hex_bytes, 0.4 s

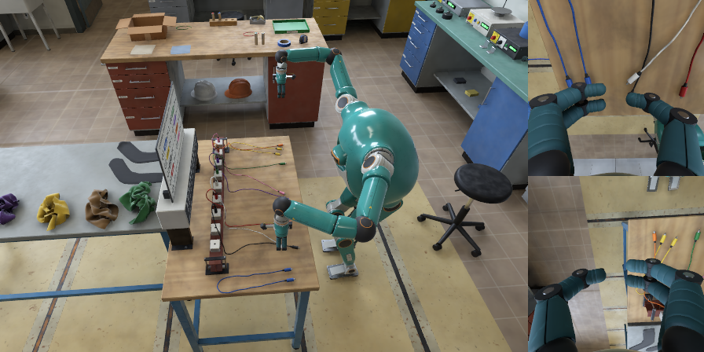R 85 1042 1723, -1 100 0, 7 0 -100, 24, tips 0 -21 129, 12 20 130, -12 20 131. L 59 1189 805, 0 100 0, 0 0 100, 25, tips 0 21 129, 12 -20 131, -12 -21 130. Base. Camera 1300, -1 70 71, 100 1 0

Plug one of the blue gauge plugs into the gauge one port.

800800800800800800CE98008008008008008008008008005E0512A5C7F67F5663CDD800800800800800800800800800800800800
